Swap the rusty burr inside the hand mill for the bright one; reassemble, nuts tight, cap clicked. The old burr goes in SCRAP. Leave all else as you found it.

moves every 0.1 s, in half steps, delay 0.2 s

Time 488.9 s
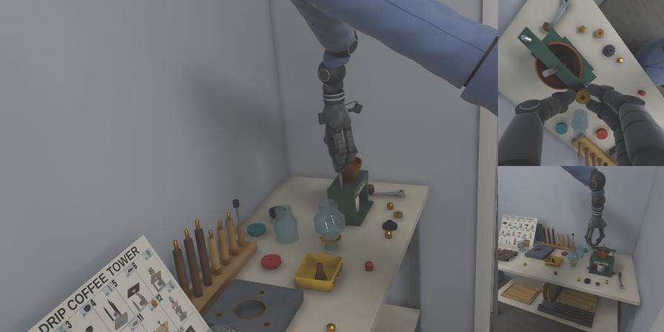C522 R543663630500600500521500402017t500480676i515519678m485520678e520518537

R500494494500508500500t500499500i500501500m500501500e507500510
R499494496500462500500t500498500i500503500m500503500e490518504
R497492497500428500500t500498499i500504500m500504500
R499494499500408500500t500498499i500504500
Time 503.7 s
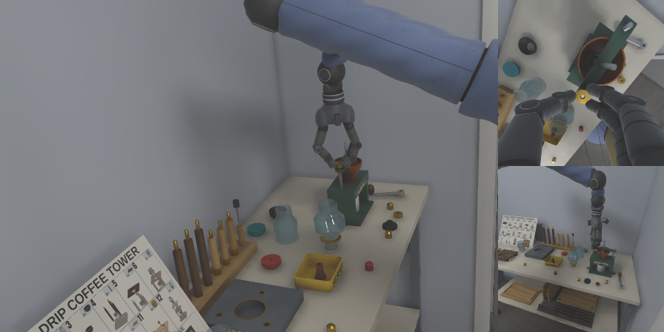C522 R543663629500600500600500494016t500480676i515519677m485519678e508535533

R503498497503600500500
R503498497500600500500
R503498497500602500500e537464523
R503500497500604500500
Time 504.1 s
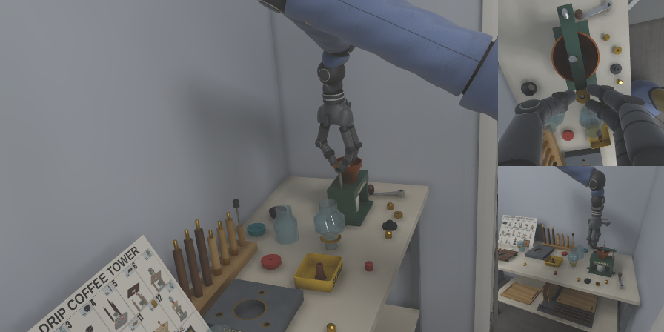C522 R543663629500600500569500428016t500480676i515519678m485519678e514526535

R503498497501604499500
R502498496501590499500t500506498i500496499m500495499
R502498496501548499500t500501500i500499500m500499500
R499498496500502500500t500499500i500501500m500501500
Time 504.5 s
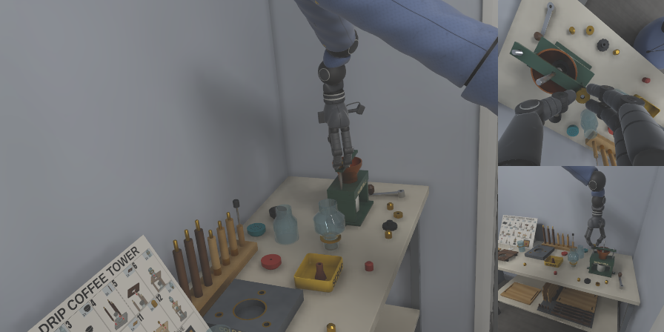C522 R543663630500600500501500400016t500480676i515519678m485519678e521517538

R499496496500458500500t500498500i500503500m500502500e490520507
R499496496500426500500t500497500i500504500m500504500
R500496497500406500500t500497500i500504500m500504500
R500494497499398501500
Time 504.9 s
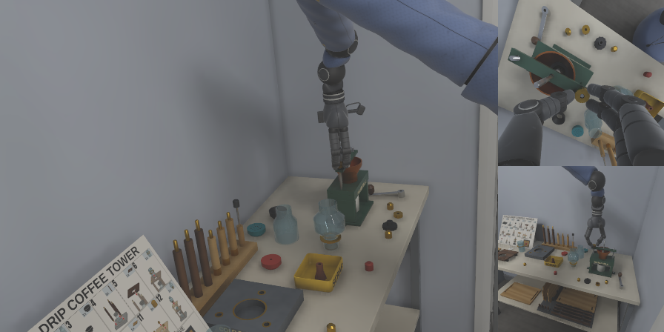C522 R543663629500600500508500400021t500477677i515521678m485521678e522516538

R500496497499398501500i500502500e473546503
R503496497499398501500t500499500m500501500
R503496497499400501500i500501500
R502498496500400500500t500502500i500498500m500499500
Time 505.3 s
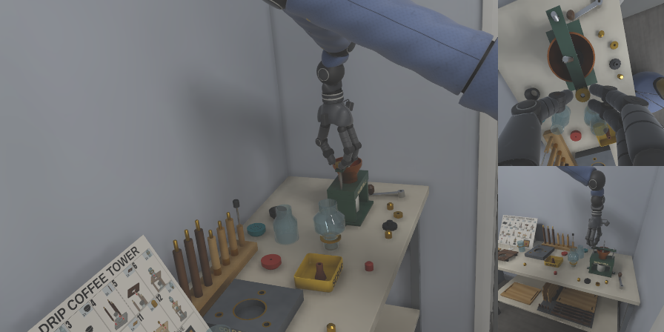C522 R542662629500600500573500432027t500475677i515524678m485524678e515525535

R500498497500400500500t500506500i500495500m500495500e479546503
R502498496499400501500
R504498496499400501500t500506500i500495500m500495500
R504498496500400500500t500501500i500499500m500499500
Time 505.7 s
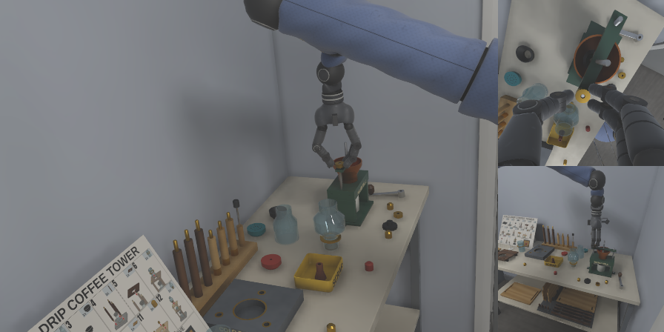C522 R542663629500600500600500500022t500478677i515522678m485522678e509534533

R502498496500422500500t500504498i500497499m500498499e490534507
Rt500508497i500494498m500495498
R503498500499512501500t500510496i500492497m500493497
R503498500500552500500
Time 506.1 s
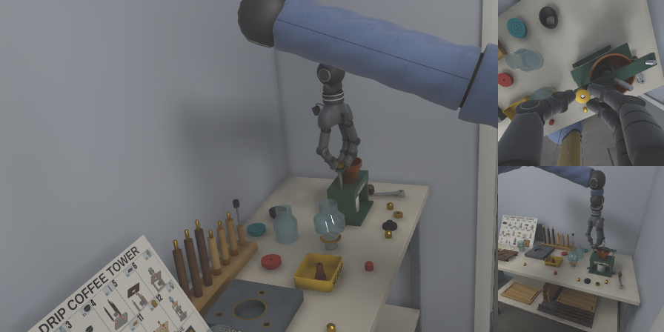C522 R543663628500600500581500558018t500480677i515521678m485521678e504542532

R503498500500580500500m500492498
R500496500500594500500t500510496m500493498
R503498500501598499500i500493498e525464515
R503498500503600500500
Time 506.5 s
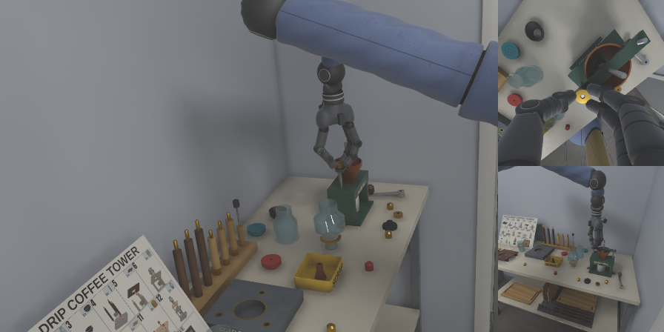C522 R543663628500600500598500520017t500480676i515519678m485520678e506538533

R501496499503600500500
R501496499501600499500
R503498497501600499500
R503498497501602501500e534464520
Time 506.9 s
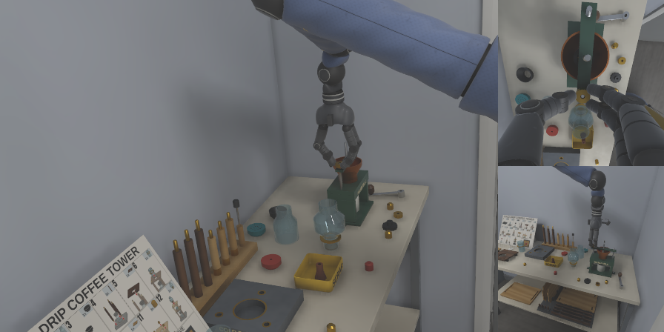C522 R543663629500600500586500449017t500480676i515519678m485520678e512529534

R503498497501604501500
R504498496500604500500
R504498496501600499500e536468521
R502498496501568499500
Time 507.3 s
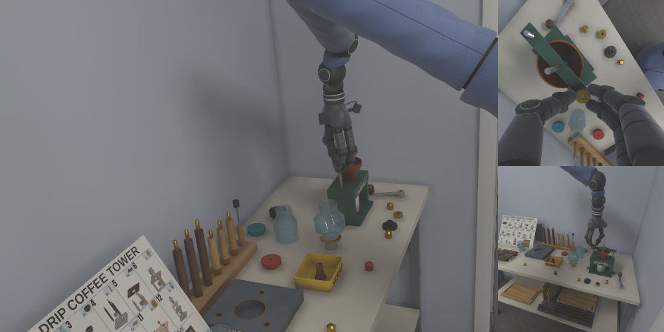C522 R543663630500600500527500404016t500480676i515519678m485519678e518521537

R502498496500528500500
hold
hold
R502496496500496500500t500506498i500496499m500496499
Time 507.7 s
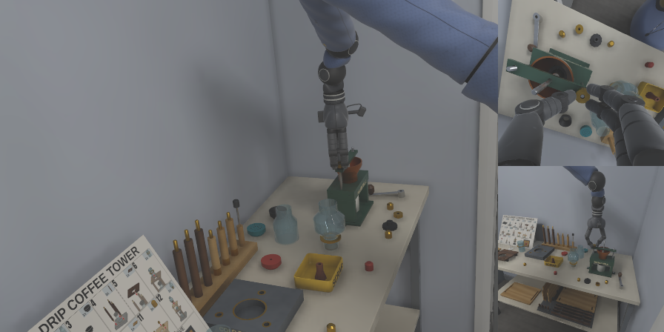C522 R543663630500600500486500401016t500480676i515519678m485519677e524515539

R502496496500488500500t500501500i500499500m500499500
R500496497500462500500t500499500i500501500m500501500
R500494497500432500500t500498500i500503500m500503500
R499494496500410500500t500497500i500504500m500504500
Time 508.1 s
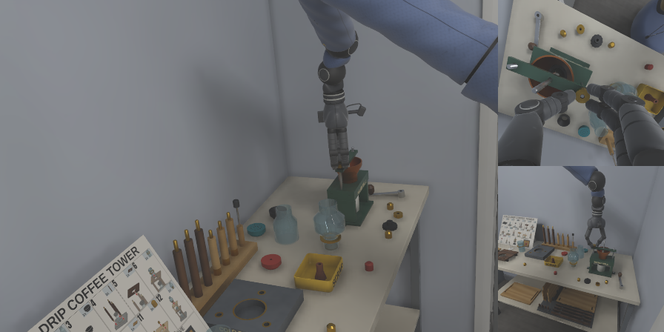C522 R543663629500600500493500400018t500479677i515520678m485519678e523515538

R497496497499400501500t500497500m500504500e469546499
R500496497499396501500i500503500m500502500
R504496499499398501500t500498500m500501500
R503496497499400501500m500501500e474546502
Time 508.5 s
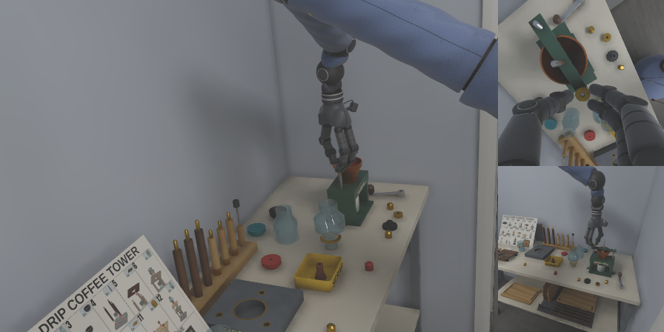C522 R542663629500600500556500417025t500475677i515524678m485523678e516522535

R502498496500400500500
R502498496500400500500t500506500i500494500m500496501
R502498496499400501500t500506500e481546506
R502498496499400501500t500506500m500495500
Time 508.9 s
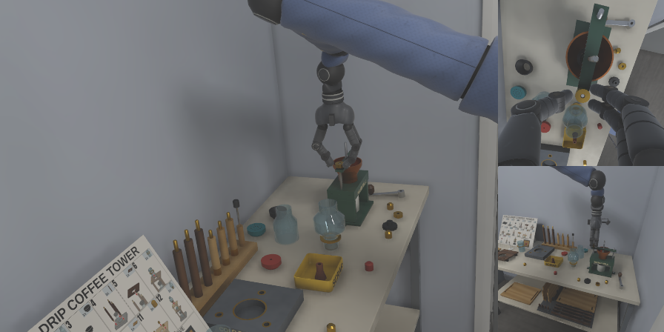C522 R543663629500600500598500478028t500474677i515525678m485524678e510531533

R503498497499400501500t500506500i500499500m500494500
R503498497500416500500t500503499i500497499m500497499e490536507
R503498497500456500500t500507497i500495498m500495498
R503498497500502500500t500510495i500492497m500492496
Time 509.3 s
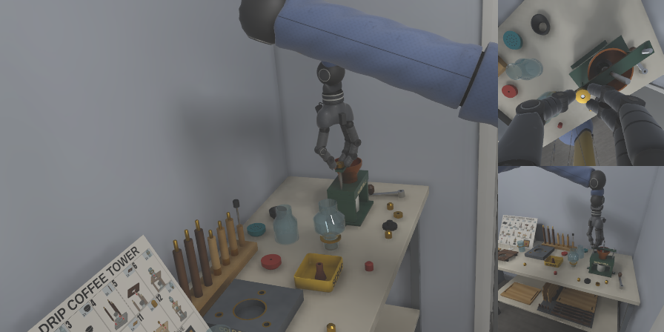C522 R542663628500600500587500549018t500480678i515521679m485520679e505541532

R503498500500546500500t500509496i500493498m500493497
R503498500500576500500t500506498i500495499m500494498
R503496500501592501500t500507498i500496499
R501496499501598501500t500508497m500493498e525464515
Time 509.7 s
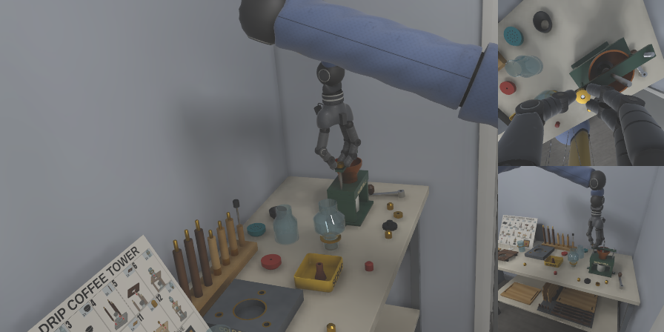C522 R542663628500600500592500539017t500480676i515518678m485520678e505541532

R501498499500600500500t500510496i500495498
R501498499501600499500i500494498m500492497
R503498497501600499500e526466514
R503498497501600499500
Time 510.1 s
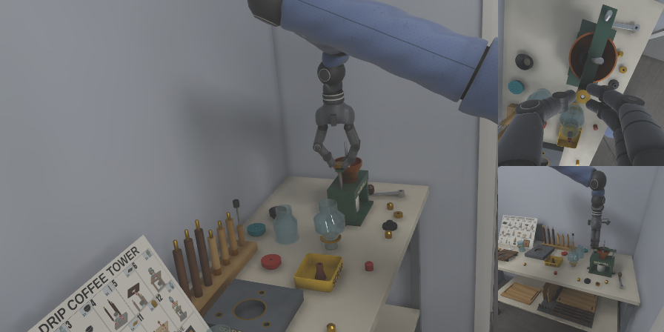C522 R543663629500600500595500468016t500480676i515519678m485520678e510532534

R503498497500602500500
R503498497501604499500
R502498496503604500500e534464520
R502498496503602500500t500509497i500495498m500493498
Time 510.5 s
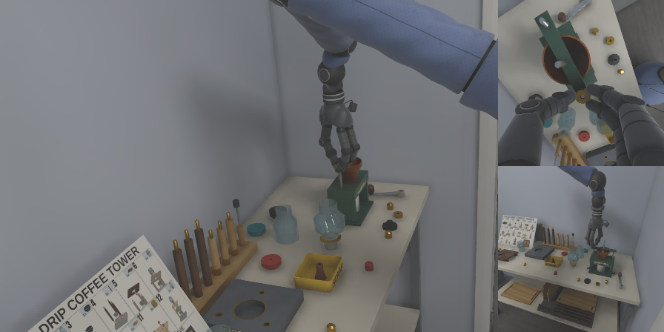C522 R543663630500600499548500412016t500480676i515518678m485520678e516524536

R502498496500574500500t500504498i500498499m500497499
R500496494500530500500t500499500i500501500m500501500
R499496496500482500500t500499500i500502500m500502500
R497494497500444500500t500498500i500503500m500503500
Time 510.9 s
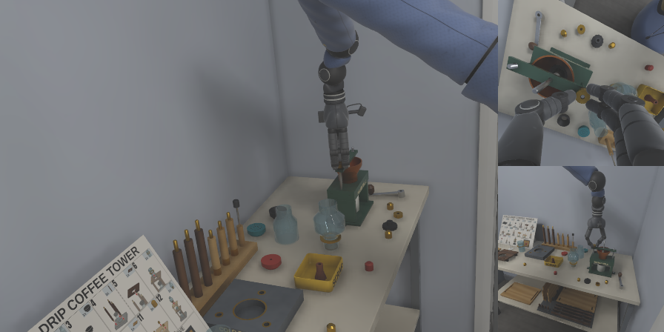C522 R544663630500600500488500401017t500480676i515519678m485520678e523516538

R497494497500416500500t500497500i500504500m500504500e475538499
R500494497500402500500i500503500
R503496497499398501500i500502500
R502496496499398501500t500499500
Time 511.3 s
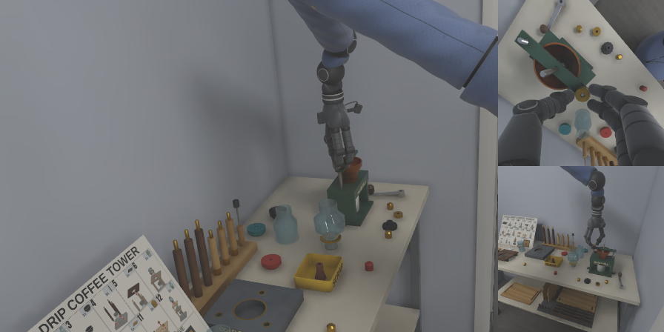C522 R543663629500600500533500406024t500476677i515523678m485523678e519519536

R500498497499400501500t500499500i500501500
R502498496500400500500t500499500e476546503
R502498496500400500500t500505500i500495500m500496500
R502496496499400501500i500495500
